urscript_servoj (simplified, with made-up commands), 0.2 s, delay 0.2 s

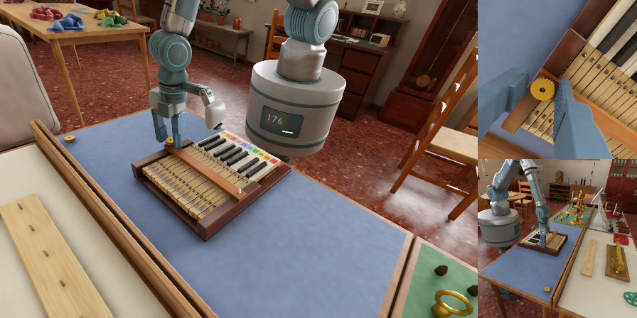R joints 30 42 117 0 21 -31, 445 -236 801, 1 0 -100, -2 100 0, 36. Torso joints 183. Base. Camera 920 119 1196, -76 -25 -60, -39 92 10
servoj([0.5173, 0.7289, 2.0423, -0.0009, 0.3599, -0.5335])
rq_move(153)
set_torso([0.183])
set_base([0.000, 0.000, 0.0000])

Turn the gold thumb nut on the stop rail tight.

servoj([0.5477, 0.7192, 2.0677, -0.0052, 0.3455, -1.5717])
